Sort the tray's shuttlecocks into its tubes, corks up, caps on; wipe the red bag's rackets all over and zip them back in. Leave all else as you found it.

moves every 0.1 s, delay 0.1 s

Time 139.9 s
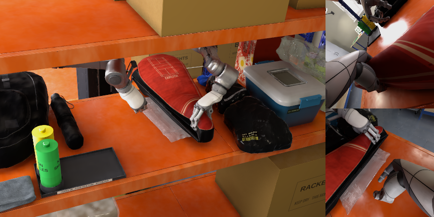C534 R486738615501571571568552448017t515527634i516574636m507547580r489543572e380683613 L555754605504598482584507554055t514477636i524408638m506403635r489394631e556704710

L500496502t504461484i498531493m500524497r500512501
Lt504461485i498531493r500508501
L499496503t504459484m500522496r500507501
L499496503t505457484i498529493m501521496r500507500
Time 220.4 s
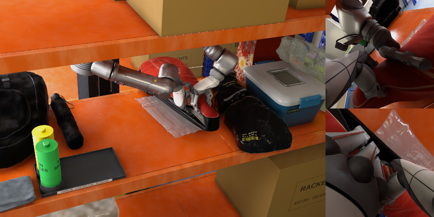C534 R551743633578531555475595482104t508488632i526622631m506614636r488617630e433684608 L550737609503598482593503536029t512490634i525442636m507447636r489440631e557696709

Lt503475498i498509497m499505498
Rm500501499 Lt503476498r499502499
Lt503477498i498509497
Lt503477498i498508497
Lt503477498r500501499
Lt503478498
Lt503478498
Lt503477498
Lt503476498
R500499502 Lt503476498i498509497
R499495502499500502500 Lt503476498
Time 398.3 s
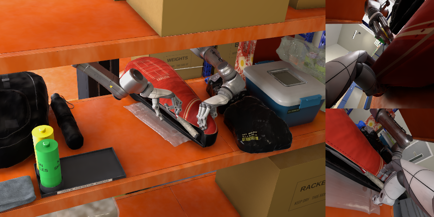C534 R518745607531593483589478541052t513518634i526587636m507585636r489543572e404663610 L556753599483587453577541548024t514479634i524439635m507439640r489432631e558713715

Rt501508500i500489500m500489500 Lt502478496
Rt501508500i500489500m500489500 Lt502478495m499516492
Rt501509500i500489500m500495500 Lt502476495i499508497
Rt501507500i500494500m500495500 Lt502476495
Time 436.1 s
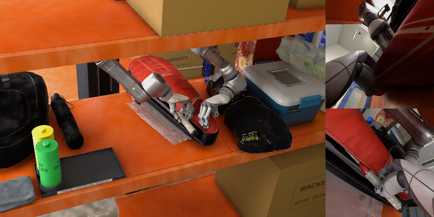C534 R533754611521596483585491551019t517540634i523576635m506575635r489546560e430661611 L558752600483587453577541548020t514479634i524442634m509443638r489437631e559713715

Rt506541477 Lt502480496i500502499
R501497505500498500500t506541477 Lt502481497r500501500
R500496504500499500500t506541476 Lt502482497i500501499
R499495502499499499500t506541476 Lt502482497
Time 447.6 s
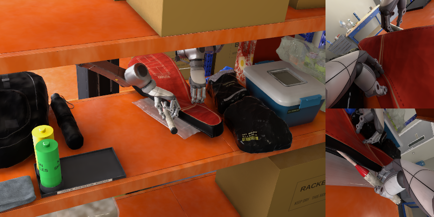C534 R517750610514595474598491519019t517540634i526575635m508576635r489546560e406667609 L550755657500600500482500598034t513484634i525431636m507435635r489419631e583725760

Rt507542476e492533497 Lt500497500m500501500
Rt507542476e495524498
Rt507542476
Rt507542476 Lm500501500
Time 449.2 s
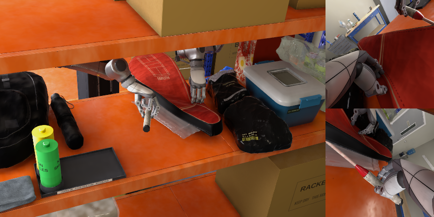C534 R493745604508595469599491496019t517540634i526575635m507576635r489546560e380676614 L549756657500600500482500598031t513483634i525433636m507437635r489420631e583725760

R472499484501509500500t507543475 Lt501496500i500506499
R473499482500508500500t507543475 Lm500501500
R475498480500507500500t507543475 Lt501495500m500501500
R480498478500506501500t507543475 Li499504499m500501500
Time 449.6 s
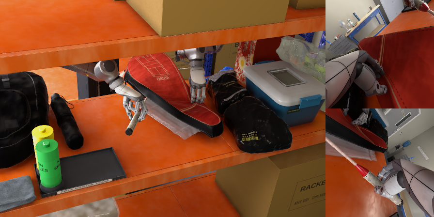C534 R480745597504595469598491483019t517540634i526576635m507576635r489546560e371673619 L549756657500600500482500598028t513481634i526436636m507438635r489420631e583725760

R485497475500504500500t507542475 Lm500502500r500499501
R490497473t508542475 Lt500497500i499504499
R493497472500500500500t507542475 Lt500497500
R494497473t507542475 Lt501496499m500501500
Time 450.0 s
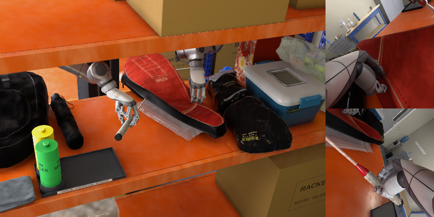C534 R474745587502595470597491478019t517541634i526576636m507576635r489546560e366671622 L549756657501600500482500598023t514479635i525439636m507440635r489420631e583725760

R494496473500500500500t507542475 Li500503500m500501500
R494496472t507542475
R494496472t507542475i497476492 Lt500499500m500501500
R494497473t507542475e506496498 Lt500500501i500502499m500501500
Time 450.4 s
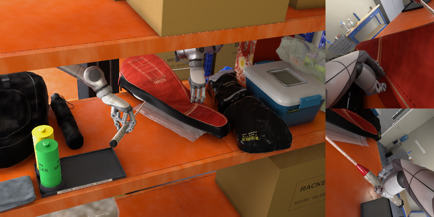C534 R471743575502596471597491478019t517541634i526576636m507576635r489546560e366669622 L549756657501600500482500598017t515474633i525441636m507441635r489420631e583725760

R494497473t507542476e508496497 Lt500500501
R495496472t507542476e507497497 Li500502499m500501500r500499500
R495496472t507542476e508499496 Lm500501500
R494497473t507542475e509498496 Lt500501500i500502500m500502500r500499500
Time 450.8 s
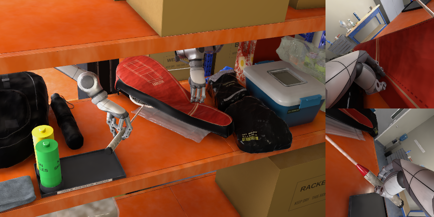C534 R468742563502596470597491478019t517541634i526576636m507576635r489546560e368667621 L549756657501600500482500598013t515472634i525442635m507442635r488420631e583725760

R494497473t507542475
R494497473t507542475
R494497472499500501500t507542476 Li499502500
R494497472498500501500t507542476
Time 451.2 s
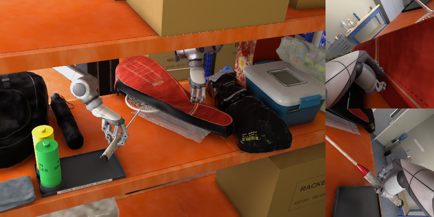C534 R465742551502596471597491478019t517541634i526576636m507576635r489546560e371667619 L549756657501600500482500598012t515471633i525443636m506444635r488420630e583725760

R494497472t507542476 Lt500501501
R494497473t507542476 Lm500501500
R494497473498500500500t507542476 Li500502499
R494497473t507542476 Lt500500501
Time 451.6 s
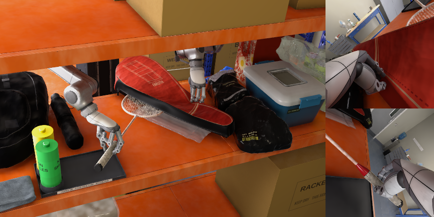C534 R462741539502595469597491478019t517541634i526576635m507576635r489546560e376668617 L549756657501600500482500598011t515471634i525444636m506444635r488420630e583725760

R494497473498500501500t507542476 Li500503499m500501500
R496498476t507542476
R497498481t508542476 Lt500499500m500502500
R498498491t508542476 Li500502500
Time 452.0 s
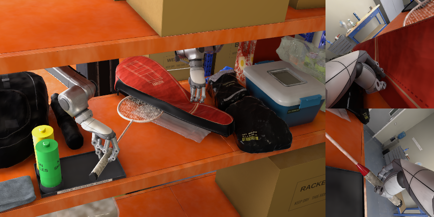C534 R459740528502595468597491479019t517541634i526576635m507576635r489546560e381671614 L549756657501600500482500598009t515471634i525446635m506446635r488420630e583725760

R499498498t508542476
Rt508542476 Lt500499500m500501500
Rt508542476 Lt500498500i500502499
Rt508542476 Lm500501500
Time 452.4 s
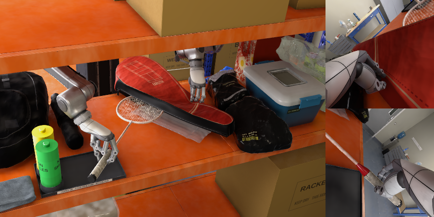C534 R458740526502595468597491478019t517541634i526576635m507576635r489546560e382672614 L549755657501600500482500598007t515470634i525446636m506447635r488420630e583725760

Rt508542476 L501504502
Rt508542476 L501495502
Rt508542476 L501487502
Rt508542476 L500481502
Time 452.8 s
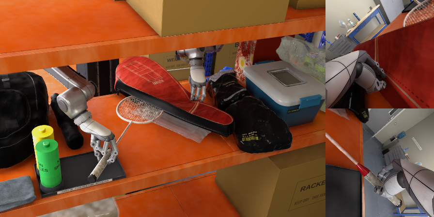C534 R458740526502595468597491478019t517541634i526576635m507576635r489546560e382672614 L549753657501600500482500598006t515469634i526447635m506448635r488421630e583724760

Rt508542475 L500478502500499500500
Rt508542475 L498480502500496500500t500498500i500499500m500498500r500502501
Rt508542475 L497484503500491500500t501495500i500482502m500487500r500515500
R500499502t508542476 L496490503500487500500t500499500i500475501m500486500r500511500
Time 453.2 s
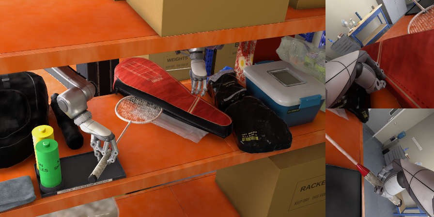C534 R458740526502595467597491479019t517540634i526575635m507576635r489546560e382672614 L549745658501600500478500597003t516468634i524450633m506447635r488421631e585720758

Rt508543475 L495494504500484500500t499504500i499471499m500485500r500504500e497499488
Rt508542476e505498499 L495496504500483500500t499508500i498474497m500487500r500494500
Rt508542476 L496496504500483500500t498510500i497478497m500487500r500490500
R500498502499500500500t508542475 L496496504500486500500t498511500i500492501m500488500r500489500
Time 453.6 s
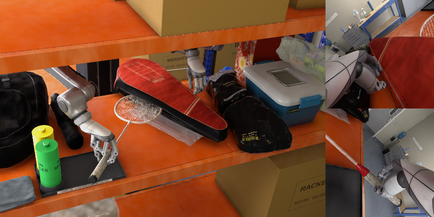C534 R458741526501595468597491479019t517540634i526575635m507576635r489546560e382671614 L547743659500600500456500590033t515472634i523417632m507428635r488426631e583720754

Rt508543475 L497497504500489500500t498511500i502499503m500489500r500489500
Rt508542475 L498498502500494500500t498511500i502500503m500489500r500489500
Rt508542475 Lt498511500i501496502m500489500r500489500
Rt508542475 Lt498511500i501492501m500489500r500489500
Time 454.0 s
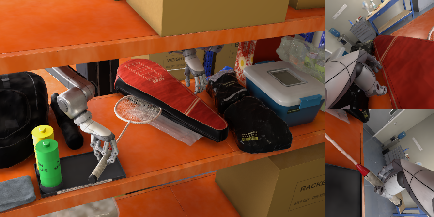C534 R458741526501594467597491479019t517540634i526575635m507576635r489546560e382671614 L546742659500600500444500583057t513485634i524411635m507413635r488412631e581720750

Rt508542475 Lt498511499i501491500m500489500r500489500
R500498502t508543475 L500499502t498511499i500490500m500489500r500489500
Rt508543475 Lt498511500i500489500m500489500r500489500
Rt508543475 Lt498511500i500490500m500489500r500490500
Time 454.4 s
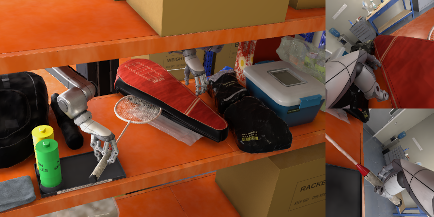C534 R458740526501594467597491479019t517540634i526575635m507576635r489546560e382671614 L547742660500600500444500583084t511499634i525399636m507399635r488398632e581720750

Rt508542475 Lt499510499i500491499m500490500r500490499
Rt508543475
Rt508543475
Rt508543475
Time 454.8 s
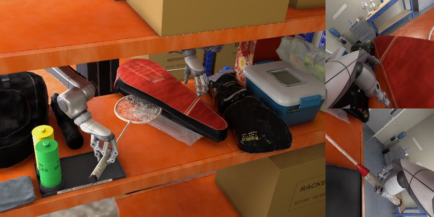C534 R458740526501594467597491479019t517540634i526575635m507576635r489546560e382671614 L547742660500600500444500583104t509510633i525387635m507387635r488386631e581720750

Rt508543475
Rt508543475
Rt508543475 L498500499
Rt508543475 L491502493
Rt508543475 L485503487500501500500
Rt508543475 L481504484500502500500
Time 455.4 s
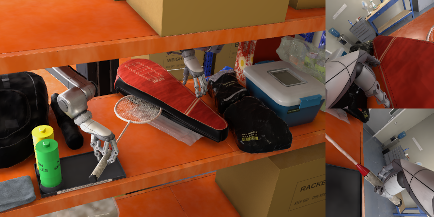C534 R458740526501594467597491479019t517540634i526575635m507576635r489546560e382671614 L544743657500600500444500583104t509511633i525387635m507387635r488386631e581721748

Rt508543475 L482506484
Rt508543475i497477493 L485512488500501500500
Rt508543475 L489518492500501500500
L494524497t500499500
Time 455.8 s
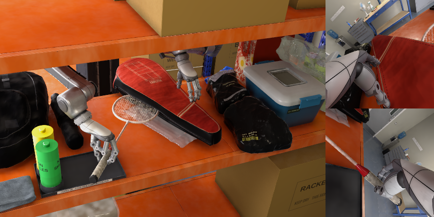C534 R458740526501594467597491479019t517541634i526575635m507576635r489546560e382671614 L537746651501600500446500584104t509511633i525387635m506387635r488386631e576722741

L499527500
L501527502t500498501e498512507
L501524502m501498500
L501516502t500496501
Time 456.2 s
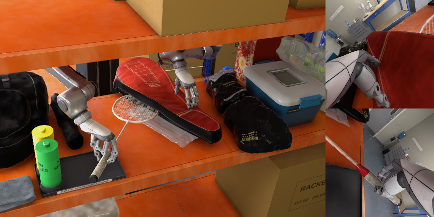C534 R458740526501594467597491479019t517540634i526575635m507576635r489546560e382671614 L536754650500600500446500584104t508513632i525387635m506387635r488386631e574726741

L502510503
L502507503t501496501
Lt501495502
Lm500500501
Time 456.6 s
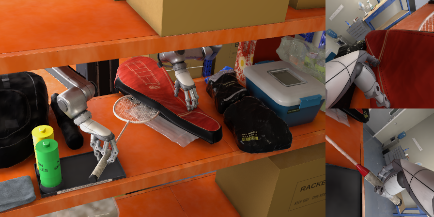C534 R458740526502594467597491479019t517541634i526575635m507576635r489546560e382671614 L536756650500600500446500584104t508513632i525386634m507386634r488386631e574728742

hold
Lt501495502
Lm500501501
Li500502501
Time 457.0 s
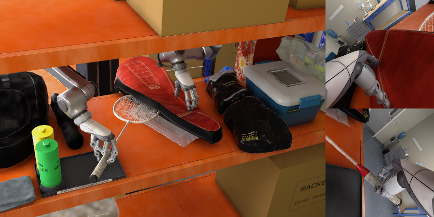C534 R458740526502594467597491479019t517541634i526575635m507576635r489546560e382671614 L536756650500600500446500584104t509511633i525386634m507386635r488386631e574728742

Lt501495502
L503507504500502500500
R500498500 L503507505500504500500
L504506505501505501500m500502502
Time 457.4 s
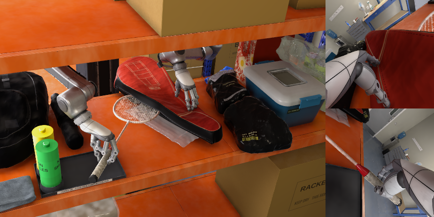C534 R458740526502594467597491479019t517541634i526575635m507576635r489546560e382671614 L536756650501600500447501585104t509511633i525387635m506386635r488386631e574728742

R501499500 L505506506501506501500
R501499500 L505506507500507500500m502503501
R501498500 L505507507500508500500
R500498500 L506507507501509500500
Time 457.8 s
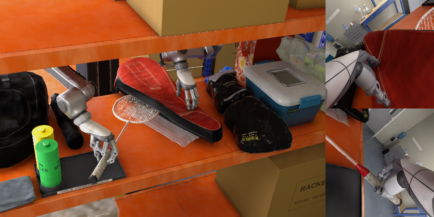C534 R458740525502594467597491479019t517540634i526575635m507576635r489546560e383671614 L537755651501600500453501588104t509509633i525388635m505385635r488386631e576727745

R500498500 L507507508501510501500
R500498500 L506507508501509501500t500499500m501503501
R500498500 L506507508501508501500t500501500m500504501
L505507507501507501500t500502500i499501500
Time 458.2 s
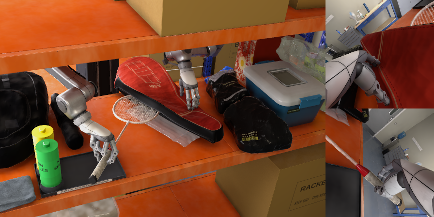C534 R458740525502594467597491479019t517541634i526575635m507576635r489546560e383671613 L540755653501600500464500593104t509507634i526387635m507386635r488386631e579726749

R500499499 L505507507501507500500
L504507507500507500500t500503499
R500498500 L503507507501506501500t500503499
L503508507501505501500t500504499
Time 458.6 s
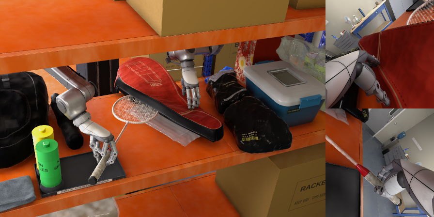C534 R458740524502594467597491479019t517540634i526575635m507576635r489546560e383672613 L541755654501600499472501596104t509508634i525386634m506386635r488386631e581724753

hold
L501508504501502501500
L501508504t500502499i500502501
hold
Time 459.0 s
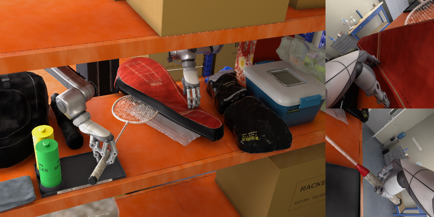C534 R458740524502594467597491479019t517540634i526575635m507576635r489546560e383672613 L542755655500600500476500597104t509511633i525387634m506387635r488386631e582724754

L500508504500501500500i500503501
hold
hold
hold
R500498492500500500500
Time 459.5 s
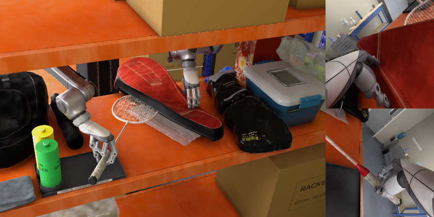C534 R458740524502594467597491479019t517540634i526575635m507576635r489546560e383672613 L542755655501600500477501597104t509512632i525387635m507387635r488386631e582724755

R499498484500500499500 Lt500499500
R499499480501500499500
R499500481501500499500 Lm500503500
R499499481500499499500 Lt500498500
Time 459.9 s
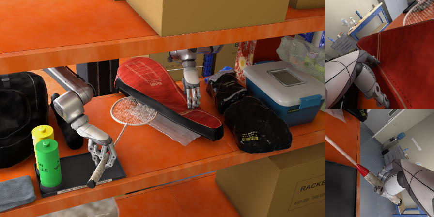C534 R457740519503595468597490480019t517540634i526575635m507576635r489546560e388675611 L542755655501600500477500597104t509512632i525387635m507387635r488386631e582724755

R499498481500499499500 Li499503501
R499498482500500499500 Lt501496501i499504501
R499499485500500499500
R499499492 Li499504501
